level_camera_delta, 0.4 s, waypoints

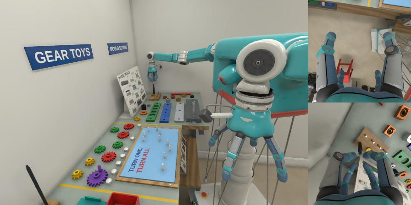R -32 322 1348, 1 100 0, -33 0 -94, 27, tips 0 -20 123, 20 0 123, 0 20 123, -20 0 123. L 183 255 268, -1 100 0, -65 0 76, 126, tips 0 73 123, 73 0 123, 0 -73 123, -73 0 123. Base. Camera 477, -3 37 93, 100 7 0

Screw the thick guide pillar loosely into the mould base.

R501563498500500501501t500500500i500500500r500500500 L500500500500500500500 B500500500
